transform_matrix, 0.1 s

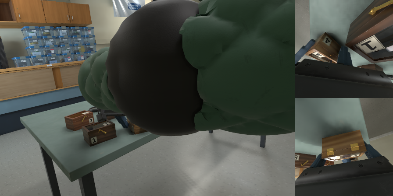R 1041 271 32, 15 63 -77, -97 23 -1, 100. L 1069 322 23, 13 -46 -88, 89 45 -10, 0. Camera 423 628 298, 81 -53 -24, -57 -82 -9
right matrix: -0.171 -0.973 0.152 1.041 -0.746 0.229 0.625 0.271 -0.643 -0.006 -0.765 0.032; gripper: 0.100
left matrix: -0.443 0.887 0.130 1.069 0.765 0.450 -0.461 0.322 -0.468 -0.105 -0.878 0.023; gripper: 0.000

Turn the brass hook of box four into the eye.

right matrix: -0.169 -0.974 0.150 1.040 -0.746 0.226 0.626 0.271 -0.644 -0.006 -0.765 0.031; gripper: 0.092
left matrix: -0.442 0.887 0.132 1.073 0.765 0.450 -0.461 0.321 -0.468 -0.103 -0.878 0.031
